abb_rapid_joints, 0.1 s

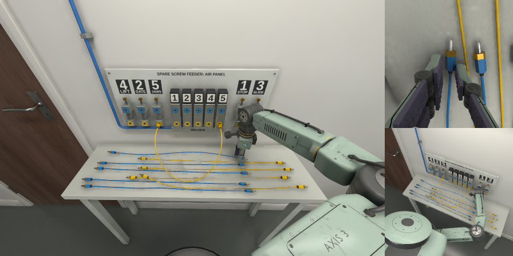R joints 74 104 -97 99 99 -78 127, 714 -229 25, 6 -5 -100, -97 22 -7, 16. Torso joints 597. Base. Head 0 38. Camera 243 0 560, 79 0 -61, 0 -100 0
MoveAbsJ [73.8,104.5,-97.4,99.0,99.3,-78.4,126.8], vmax, fine, tool0;
g_MoveTo 16.0;
Set_torso [597.4];
Set_base [0.0,0.0,0.0];
Set_head [0.0,37.9];

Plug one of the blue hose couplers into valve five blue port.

MoveAbsJ [73.6,103.7,-98.1,98.8,98.6,-77.9,126.8], vmax, fine, tool0;
